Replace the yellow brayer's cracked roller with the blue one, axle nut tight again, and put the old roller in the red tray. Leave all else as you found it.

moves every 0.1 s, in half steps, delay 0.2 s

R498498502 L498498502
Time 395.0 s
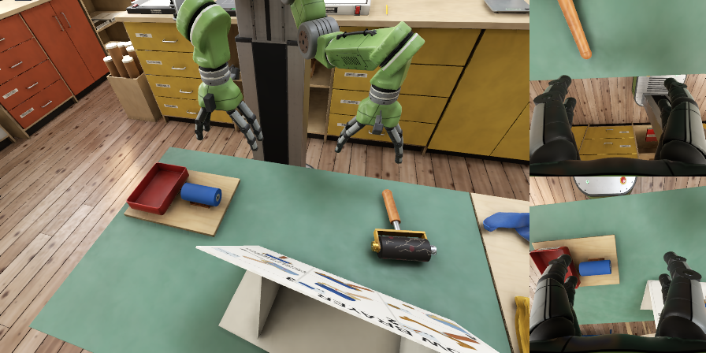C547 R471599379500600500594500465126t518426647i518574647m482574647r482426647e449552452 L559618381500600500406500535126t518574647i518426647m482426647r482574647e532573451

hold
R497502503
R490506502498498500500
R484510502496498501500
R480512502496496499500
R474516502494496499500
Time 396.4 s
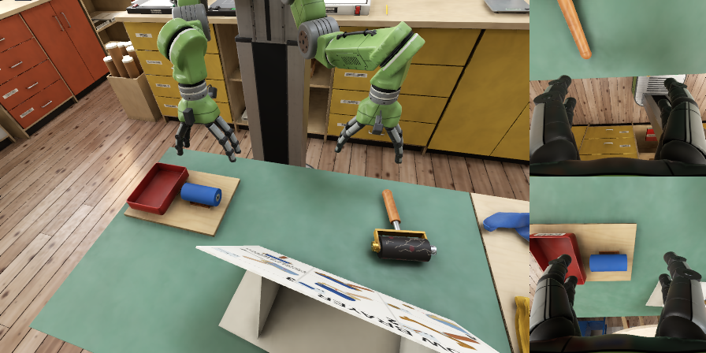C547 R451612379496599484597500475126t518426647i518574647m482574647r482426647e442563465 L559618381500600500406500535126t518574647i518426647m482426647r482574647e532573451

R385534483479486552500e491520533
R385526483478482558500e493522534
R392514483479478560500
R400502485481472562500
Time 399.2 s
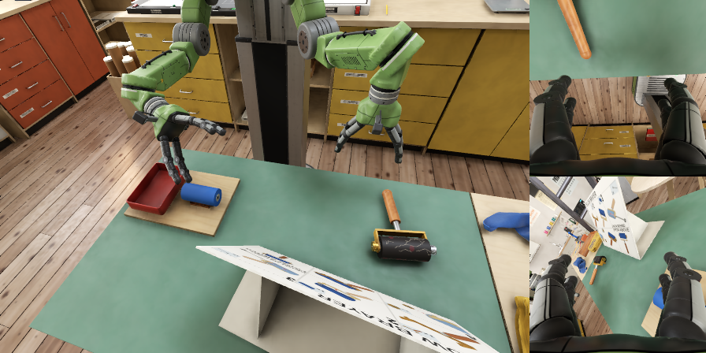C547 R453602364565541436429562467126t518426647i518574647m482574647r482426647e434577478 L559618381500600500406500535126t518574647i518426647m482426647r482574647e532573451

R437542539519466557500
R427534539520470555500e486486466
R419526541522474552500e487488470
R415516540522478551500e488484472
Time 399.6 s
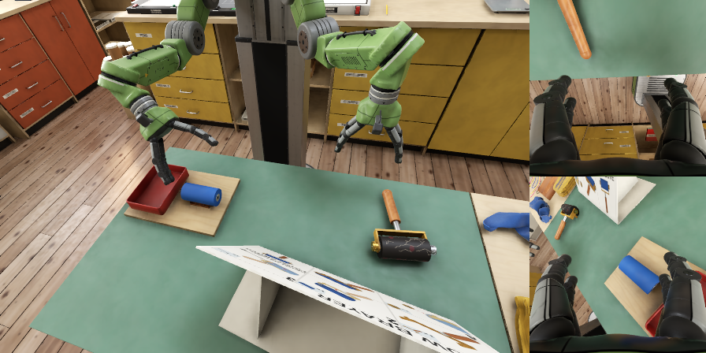C547 R440612373554573459418534454126t518426647i518574647m482574647r482426647e431573472 L559618381500600500406500535126t518574647i518426647m482426647r482574647e532574451

R414508538523480546500e488482474
R417502539522484542500e488484476
R420496536521486538500e491486479
R425492533520488533500e491488479
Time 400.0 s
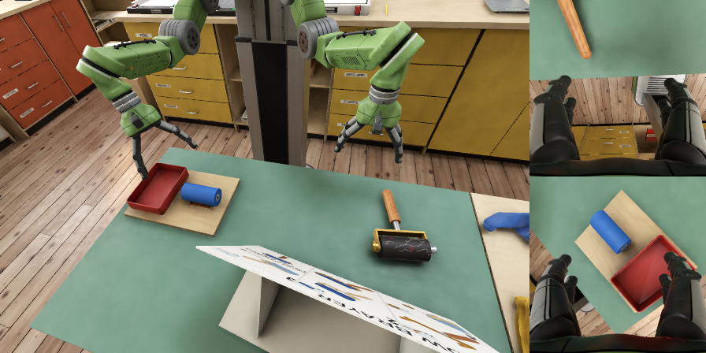C547 R422615382530593478418514445126t518426647i518574647m482574647r482426647e429570468 L559618381500600500406500535126t518574647i518426647m482426647r482574647e532573451

R433486529519490529500e492488481
R441484528516492527500e493490485
R450484523513494524500
R459486519512496518500
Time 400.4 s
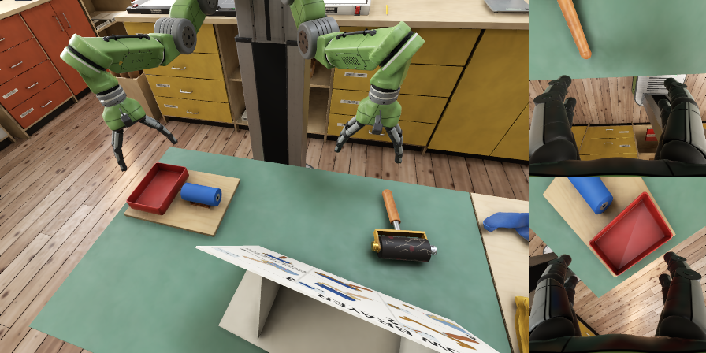C547 R406614390511599493420504440126t518426647i518574647m482574647r482426647e427568465 L559618381500600500406500535126t518574647i518426647m482426647r482574647e532573451

R469486515509496512500
R478490511506498509500
R489494507
hold
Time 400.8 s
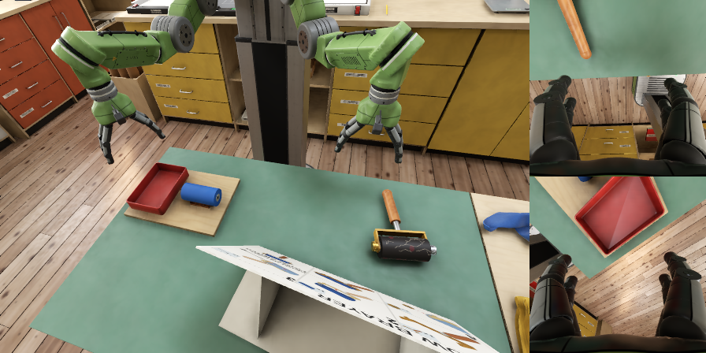C547 R399611393501600500421501438126t518426647i518574647m482574647r482426647e426567463 L559618381500600500406500535126t518574647i518426647m482426647r482574647e532573451

R498498502500500502500
hold
R500500502
hold
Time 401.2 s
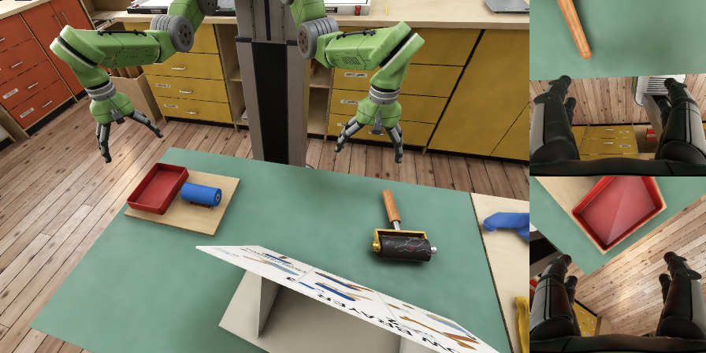C547 R398611393500600500421500438126t518426647i518574647m482574647r482426647e426566463 L559618381500600500406500535126t518574647i518426647m482426647r482574647e532573451

L498500500
R500498502 L491502496498502502500
L484504491495502505500
L477508487493502506500
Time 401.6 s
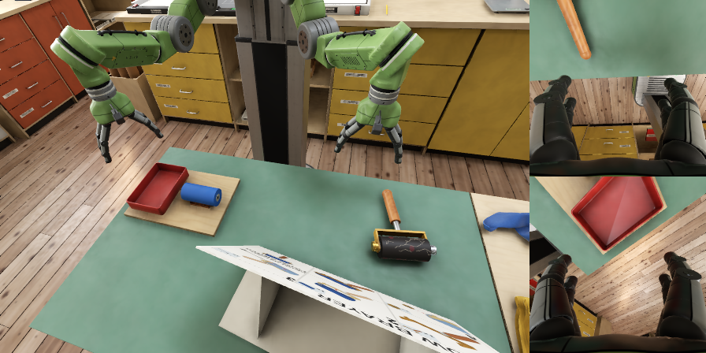C547 R399611393500600500421500438126t518426647i518574647m482574647r482426647e426567463 L558618380499600500406499535126t518574647i518426647m482426647r482574647e532573451

L467510481492504508500
L457510475488506511500
L449512473487506513500e497502505
L442514468485506516500e497500505
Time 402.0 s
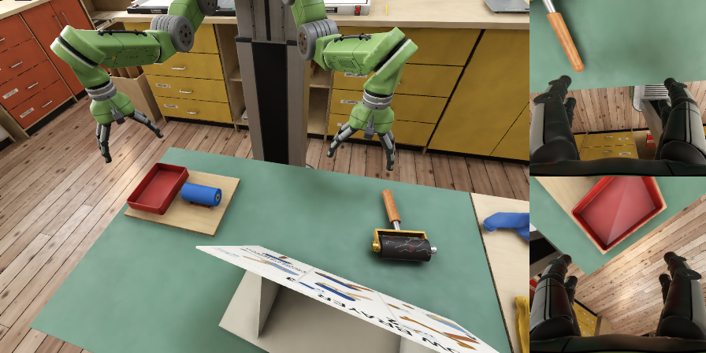C547 R399611393500600500421500438126t518426647i518574647m482574647r482426647e426567463 L551621376493600494408496538126t518574647i518426647m482426647r482574647e532575451

L435514465484506518500e497504505
L426514463480508521500e495506507
L419512461478508521500e496506509
L415510460476506522500e496506509
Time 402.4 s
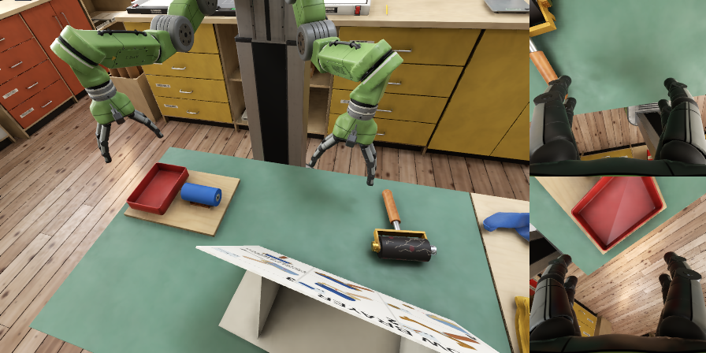C547 R399611393500600500421500438126t518426647i518574647m482574647r482426647e426566463 L536624368480597483411489543126t518574647i518426647m482426647r482574647e531575452

L409508459475506524500
L407504459473506525500
L403500460471506525500
L403498462471506525500e499510513
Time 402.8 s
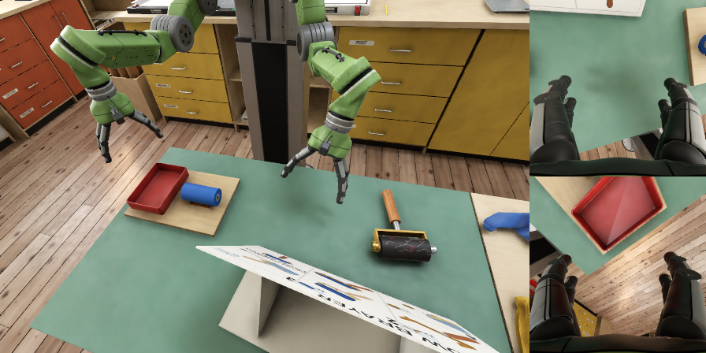C547 R399611393500600500421500438126t518426647i518574647m482574647r482426647e426566463 L516626358464588469415483550126t518574647i518426647m482426647r482574647e530578454

L404496466469504525500e499506515
L405492470469500525500e500506516
L410488475469498525500e500508518
L415486478466496524500e502510518
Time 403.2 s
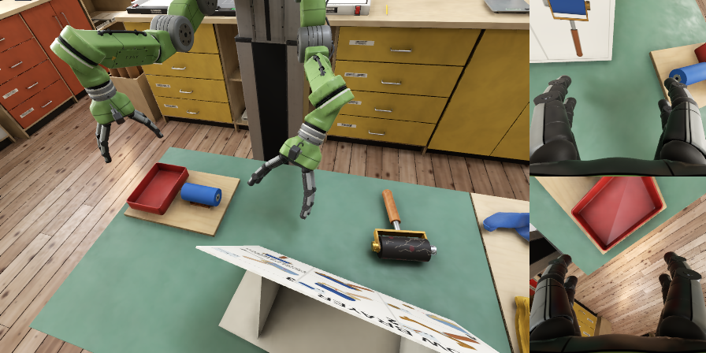C547 R398611393500600500421500438126t518426647i518574647m482574647r482426647e426566463 L495624350449572453420480556126t518574647i518426647m482426647r482574647e530579456

L422486483466494524500e504512518
L431484487466492522500
L441484493468490522500
L452484498469486519500
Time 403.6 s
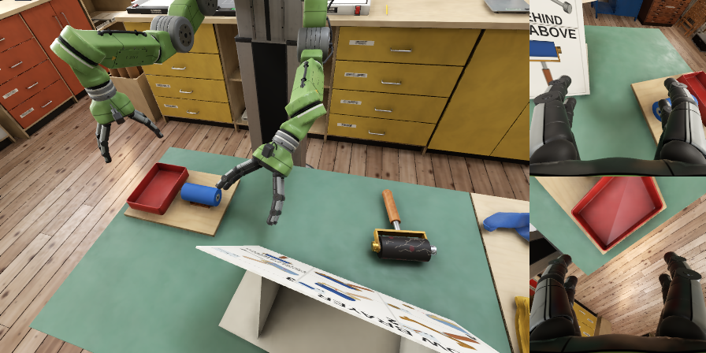C547 R398611393500600500421500438126t518426647i518574647m482574647r482426647e426567463 L477621345441550436421480558126t518574647i518426647m482426647r482574647e531582460

L462486502469484517500e510506516
L475490506471480515500
L488492511472478510500
L501490514470476505500
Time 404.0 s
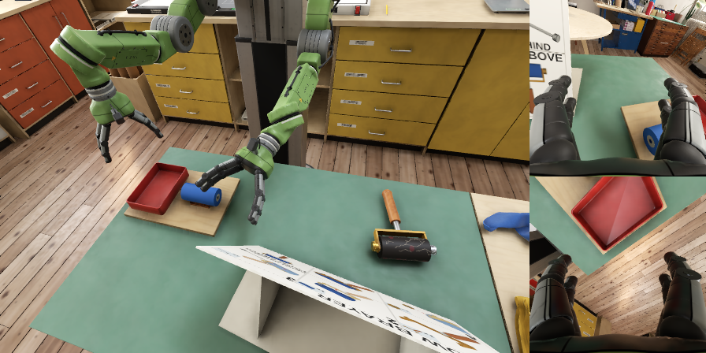C547 R398611393500600500421500438126t518426647i518574647m482574647r482426647e426566463 L469618344445527421416482552126t518574647i518426647m482426647r482574647e533584463

L516488517469472501500e515506511
L531484520468470495500e517506511
L546480521467468489500e517506511
L556470520466464485500e514504507
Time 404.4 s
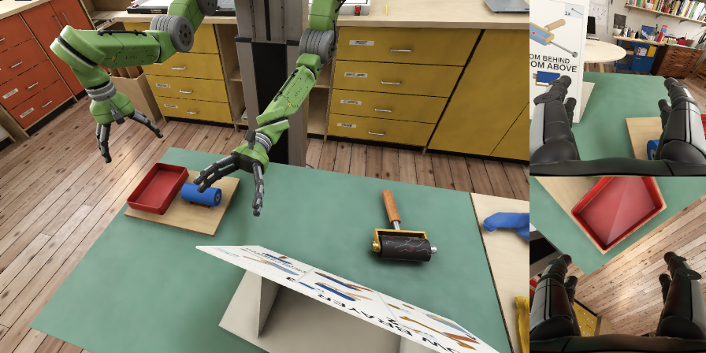C547 R398611393500600500421500438126t518426647i518574647m482574647r482426647e426567463 L473615347462508408408492537126t518574647i518426647m482426647r482574647e536585466

L565460516468460485500e511504502
L574456510471454490500e505504495
L584454502477448497500e495504485
L592458492485440507500e484502475
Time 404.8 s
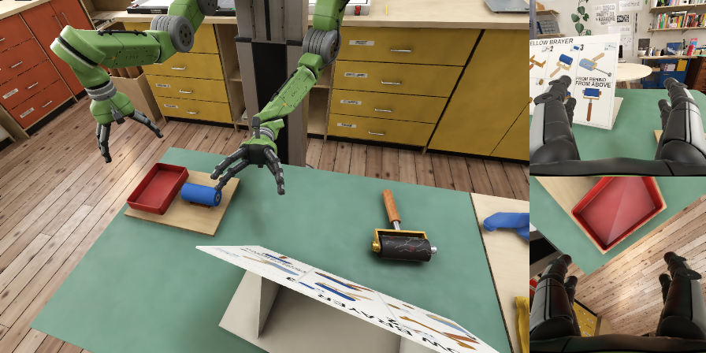C547 R398611393500600500421500438126t518426647i518574647m482574647r482426647e426567463 L487607350490489401401508509126t518574647i518426647m482426647r482574647e539585467

L599470484496434519500e471502463
L598492482507432533500e463500455
L591514484518432543500e455498446
L571534488528434553500e449492438
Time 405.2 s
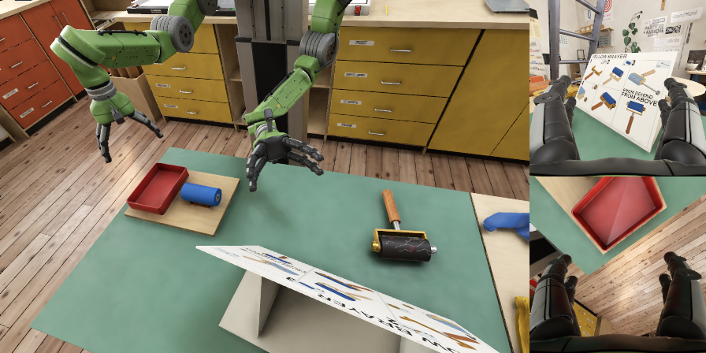C547 R398611393500600500421500438126t518426647i518574647m482574647r482426647e426567463 L509601347536488408407495464126t518574647i518426647m482426647r482574647e534585461

L542550495536438562500e446486432
L510556500542446567500
L479556507544456568500
L451544511543466566500
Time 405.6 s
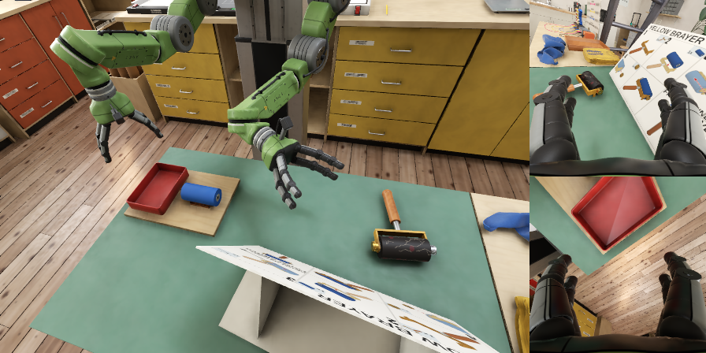C547 R398611393500600500421500438126t518426647i518574647m482574647r482426647e426566463 L520613346569531434439476425126t518574647i518426647m482426647r482574647e523583448

L434530515543474562500
L420514518540482561500
L414498517537488557500
L414486517535492554500
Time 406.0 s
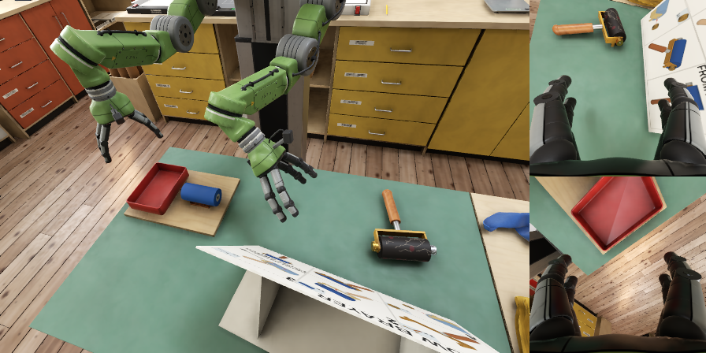C547 R398611393500600500421500438126t518426647i518574647m482574647r482426647e426566463 L506622350554577465466481408126t518574647i518426647m482426647r482574647e516577436

L416476517531496548500
L421468515526500543500
L432464515523502538500
L441464513520502533500
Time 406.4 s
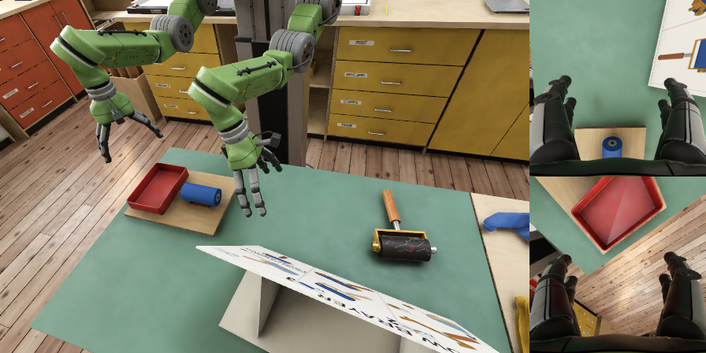C547 R398611393500600500421500438126t518426647i518574647m482574647r482426647e426566463 L486618354524596487473493404126t518574647i518426647m482426647r482574647e512571428

L453466510514502528500
L465472510511502520500
L477478507507502515500
L487488505504502509500
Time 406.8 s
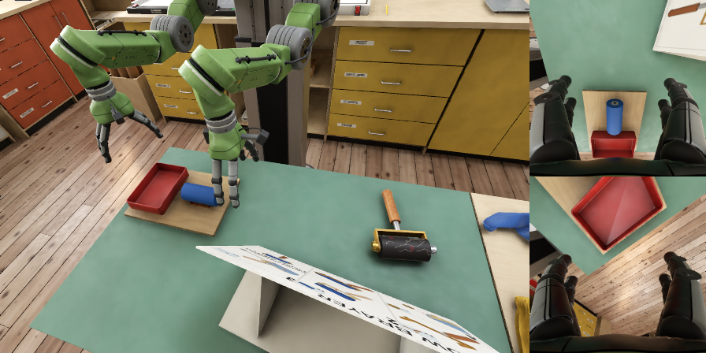C547 R398611393500600500421500438126t518426647i518574647m482574647r482426647e426566463 L475611357504600498472499404126t518574647i518426647m482426647r482574647e510567423

L497494503
hold
hold
hold
hold
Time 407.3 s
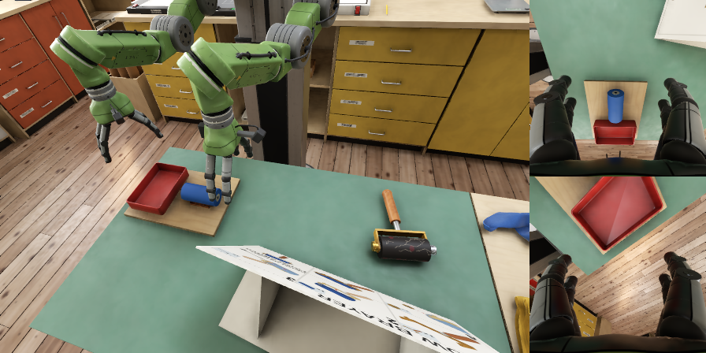C547 R398611393500600500421500438126t518426647i518574647m482574647r482426647e426566463 L473610358500600500472500404126t518574647i518426647m482426647r482574647e510566423

hold
L503498503
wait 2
L500498502
hold
B500502500
B501508502
B501517504
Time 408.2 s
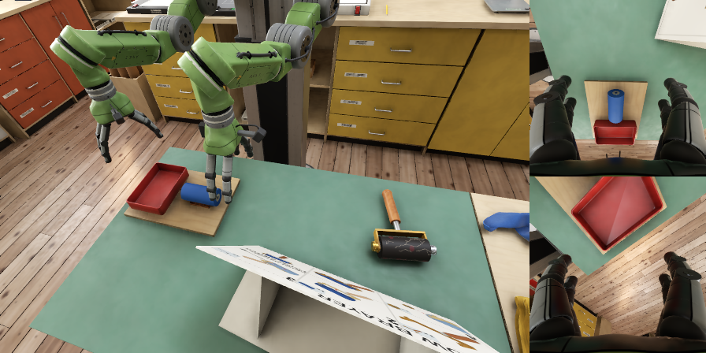C547 R398611393500600500421500438126t518426647i518574647m482574647r482426647e427566463 L473610358500600500472500404126t518574647i518426647m482426647r482574647e511566423

B502526506
B503535508
B503543510
B503550511
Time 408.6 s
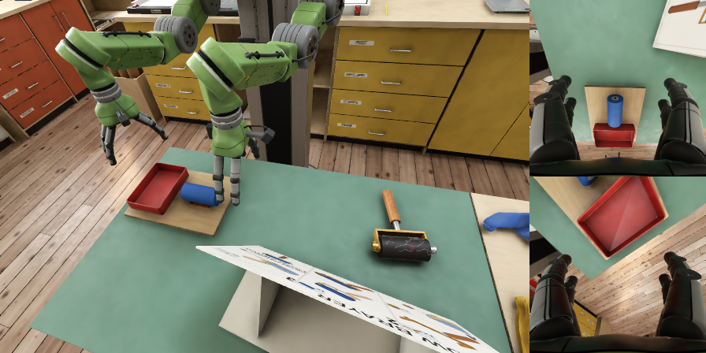C547 R407611389500600500422500437126t518426647i518574647m482574647r482426647e437566458 L482610355501600500473500404126t518574647i518426647m482426647r482574647e521566419

B504556512
B505560513
B504562514
B504564515
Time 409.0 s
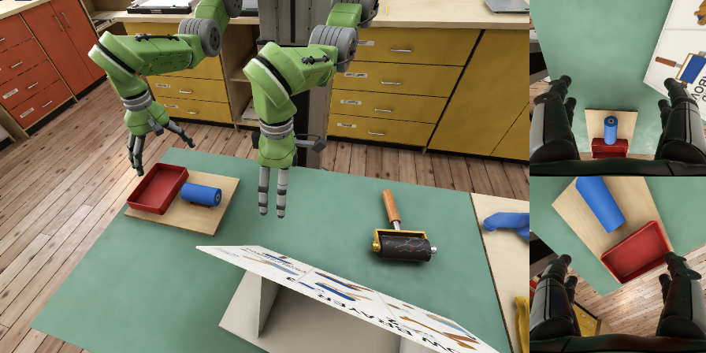C547 R432611377500600500424500434126t518426647i518574647m482574647r482426647e460566446 L508610345500600500476500403126t518574647i518426647m482426647r482574647e546566410

B504564515
B505563514
B504560513
B504555512
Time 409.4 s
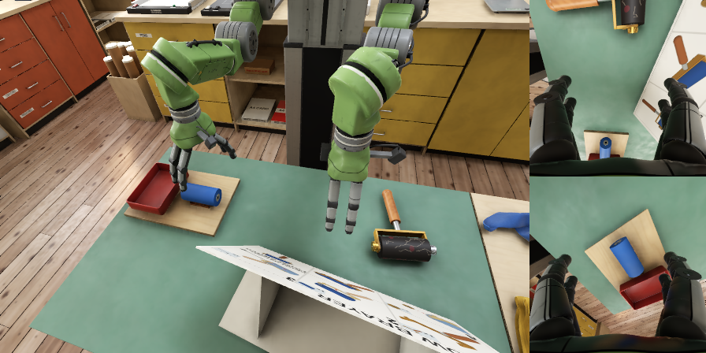C547 R462611363500600500427500431126t518426647i518574647m482574647r482426647e487566434 L540610335500600500481500402126t518574647i518426647m482426647r482574647e575566402

B503549511
B503543510
B503535508
B502527506
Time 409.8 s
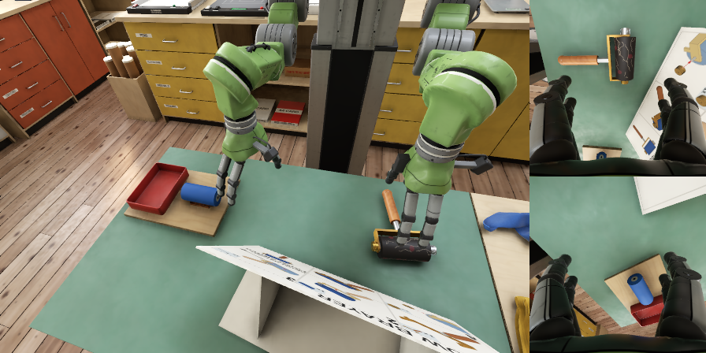C547 R489611352500600500430500429126t518426647i518574647m482574647r482426647e509566425 L567610327500600500484500401126t518574647i518426647m482426647r482574647e598566396

B501517504
B501508502
hold
hold
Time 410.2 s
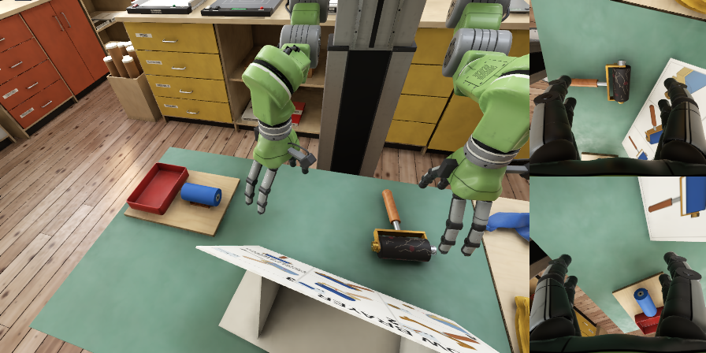C547 R501611348499600500431500427126t518426647i518574647m482574647r482426647e517566421 L579610324500600500486500401126t518574647i518426647m482426647r482574647e606566394

hold
hold
hold
hold
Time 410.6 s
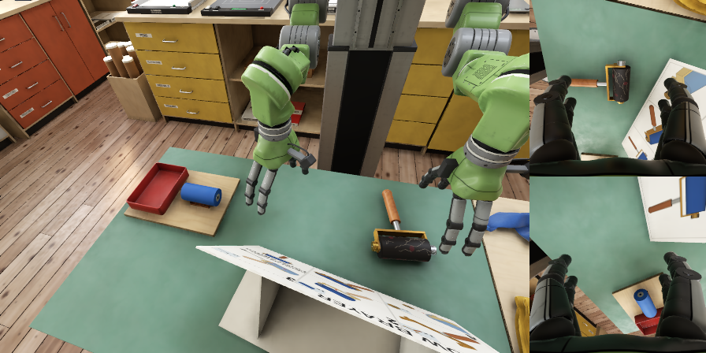C547 R499611348500600500431500428126t518426647i518574647m482574647r482426647e517566421 L578610324500600500486500401126t518574647i518426647m482426647r482574647e606566394

R502506502e500508498 L502506502e500508498
R498522502e500524498 L498522502e500524498
R498538502e500538498 L498536502e500538498
R500544502e500544498 L500542502e500542498
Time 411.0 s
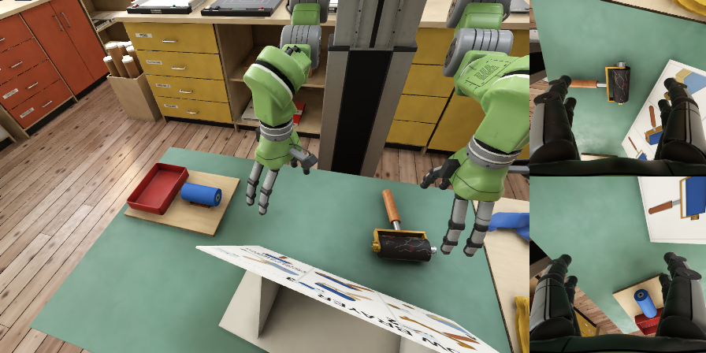C547 R500613348500600500431500427126t518426647i518574647m482574647r482426647e517569421 L579611324500600500486500401126t518574647i518426647m482426647r482574647e606568394

R502540502e500542498 L500540502e500542498
R502528502e500532498 L500530502e500532498
R500512502
hold
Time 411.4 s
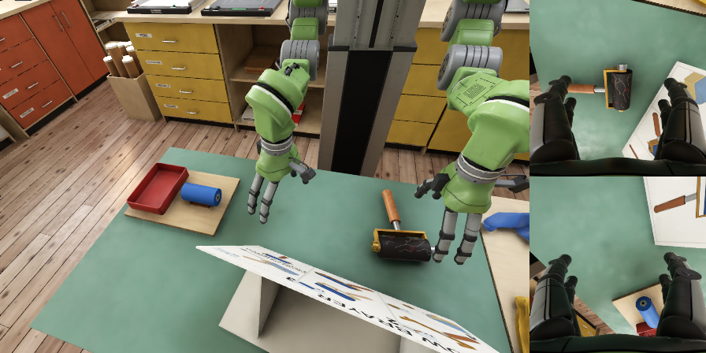C547 R500622348500600500431500428126t518426647i518574647m482574647r482426647e517578421 L578620324500600500486500401126t518574647i518426647m482426647r482574647e606577394

hold
hold
hold
Rt500503500i500497500m500497500r500503500 L502510502t500497500i500503500m500503500r500497500
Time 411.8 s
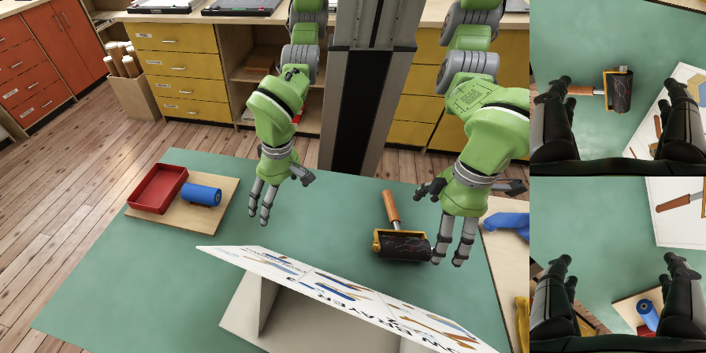C547 R500623348500600500431500427126t518426647i518574647m482574647r482426647e517578421 L578621324500600500486500401126t518574647i518426647m482426647r482574647e606577394

Rt500508500i500492500m500492500r500508500 L502522502t500492500i500508500m500508500r500492500
Rt500512500i500488500m500488500r500512500 L502530502500498500500t500488500i500512500m500512500r500488500
Rt500511500i500489500m500489500r500511500 L504534499t500489500i500511500m500511500r500489500
Rt500508500i500489500m500489500r500511500 L504538499500498500500t500492500i500511500m500511500r500489500
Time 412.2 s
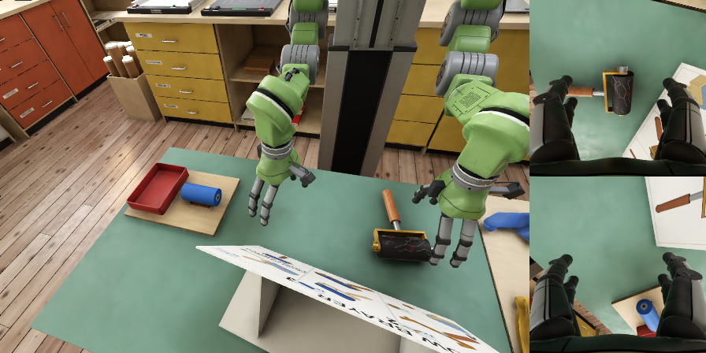C547 R500623348500600500431500428121t518432647i518568647m482568647r482432647e517578421 L579624324500600500486500401121t518569647i518432647m482432647r482568647e607579394

Rt500506500i500489500m500489500r500511500 L502538502t500494500i500511500m500511500r500489500
Rt500505500i500489500m500489500r500511500 L502532502498498500500t500495500i500511500m500511500r500489500
Rt500505500i500489500m500489500r500511500 L503528503t500495500i500510500m500510500r500490500
Rt500507500i500489500m500489500r500511500 L503524503500498500500t500493500i500504500m500504500r500496500
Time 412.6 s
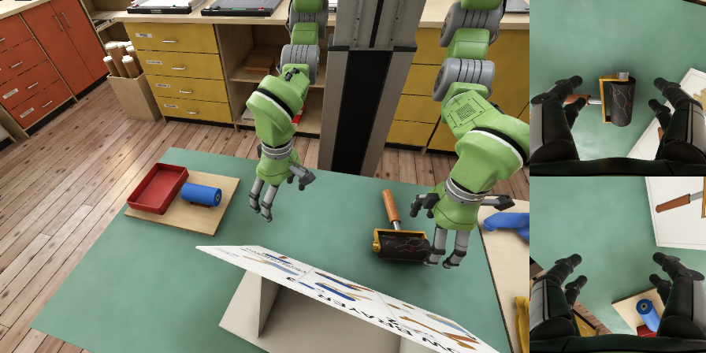C547 R500623348500600500431500427096t518443647i518554647m482554647r482446647e517578421 L579633324500600500487500401096t518557647i518445647m482445647r482555647e607583395

Rt500508500i500489500m500489500r500511500 L500520502t500492500i500504500m500504500r500496500
Rt500509500i500489500m500489500r500511500 L500520502t500499500i500505500m500505500r500495500
Rt500509500i500488500m500488500r500512500 L500518500t500489500i500524497m500524497r500476497
Rt500509500i500488500m500488500r500512500 L500514502t500499500i500501500m500501500r500499500
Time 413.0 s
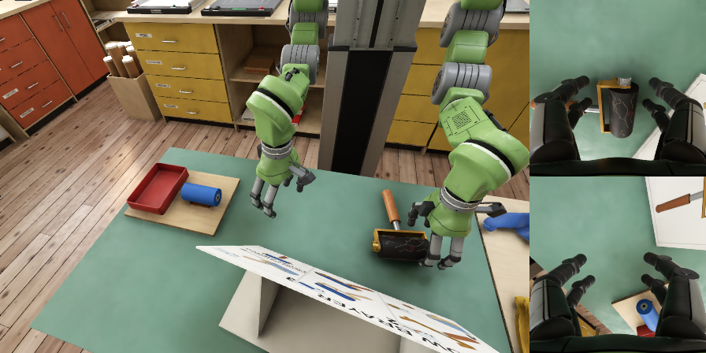C547 R500623348500600500431500428075t518451647i518542647m482542647r482458647e517578421 L579638324500600500489500401081t518549647i518452647m482452647r482548647e607585395

Rt500508500i500488500m500488500r500512500 L500510502t500493500i500506500m500506500r500494500
Rt500511500i500494500m500494500r500506500 Lt500502499i500488500m500492500r500509500
Rt500512500i500494500m500494500r500506500 L500502502i500493500m500494500r500507500
Rt500512500 Lt500502500r500509500
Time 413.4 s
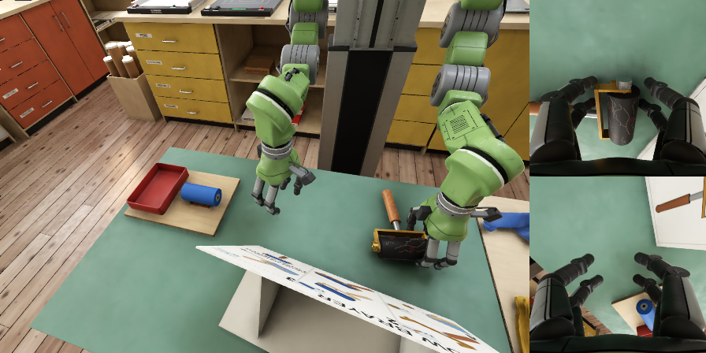C547 R500623348500600500431500428051t518462647i518528647m482528647r482472647e517578421 L579641324500600500488500401067t518545647i518461647m482460647r482541647e607586395

Rt500504499i500490498m500490498r500510498 Lm500498500r500503500
Rt500513495i500478492m500478492r500522492 Lr500499500
Rt500504499i500496499m500496499r500504499
Rt500501501i500506502m500507502r500493502
